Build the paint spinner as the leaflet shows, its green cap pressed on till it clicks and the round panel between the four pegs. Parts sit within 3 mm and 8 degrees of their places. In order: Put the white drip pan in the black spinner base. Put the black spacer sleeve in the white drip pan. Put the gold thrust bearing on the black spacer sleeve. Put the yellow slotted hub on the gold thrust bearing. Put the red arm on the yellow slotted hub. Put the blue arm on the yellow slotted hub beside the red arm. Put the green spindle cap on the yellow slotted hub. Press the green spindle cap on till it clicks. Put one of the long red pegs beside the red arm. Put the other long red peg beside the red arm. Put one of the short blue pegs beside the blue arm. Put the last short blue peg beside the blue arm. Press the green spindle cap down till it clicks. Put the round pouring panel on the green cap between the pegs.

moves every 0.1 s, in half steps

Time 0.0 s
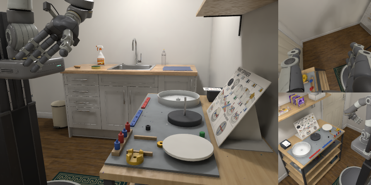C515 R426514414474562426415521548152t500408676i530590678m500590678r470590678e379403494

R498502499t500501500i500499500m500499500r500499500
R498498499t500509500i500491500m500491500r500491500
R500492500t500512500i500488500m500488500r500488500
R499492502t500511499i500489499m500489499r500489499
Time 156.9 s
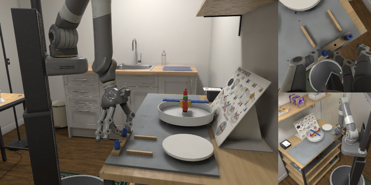C515 R482592446528591470427500432014t500480675i530605671m500517677r470604672e453431481

R501472503
R513452510498498499500i500495503r500494503
R531442519500494500500i500497501r500494503
R557450534500490500500
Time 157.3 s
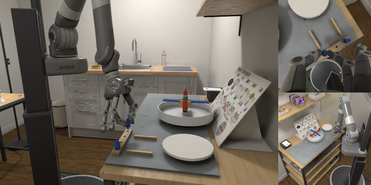C515 R488581449529591471429500430014t500480675i530599675m500517677r470597676e449423488

R578464541500490500500
R587470546500488500500i500496501
R587472546500488500500
R584472547500488500500
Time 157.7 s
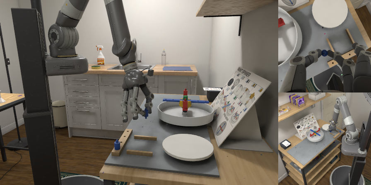C515 R507574458531591474435500424014t500480675i530595676m500517677r470595676e453420501

R584470547500488500500
R586470547500486500500
R586472547501486498500
R585472545499488497500
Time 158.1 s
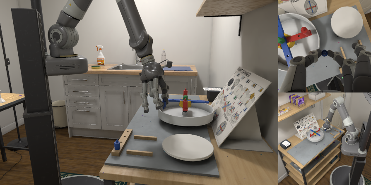C515 R527568469534591477443500418014t500480675i530594676m500517677r470595676e457420512

R585472545498488499500
R586472547500488500500
R586472547500488500500e526520515
R584470547499488497500e526520510
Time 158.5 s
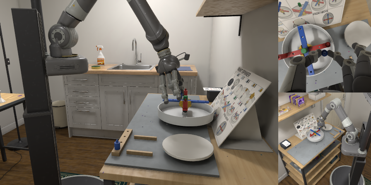C515 R547561479535591480451500413014t500480675i530594676m500517677r470595676e461422520

R583470544499488497500e530524512
R584472547500486500500
R584478547500486500500
R573500541501490498500
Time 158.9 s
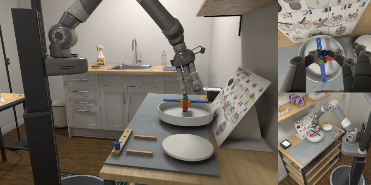C515 R566556489537591483460500408014t500480675i530594676m500517677r470595676e467426524

R558524532501492498500
R533534518
R510530508499498497500
R495516504
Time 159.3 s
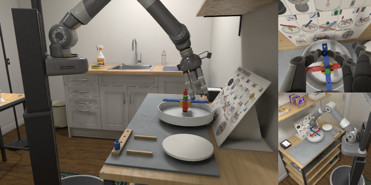C515 R573563492538591485463500407014t500480675i530594676m500517677r470595676e473433525

R494506503
hold
hold
hold
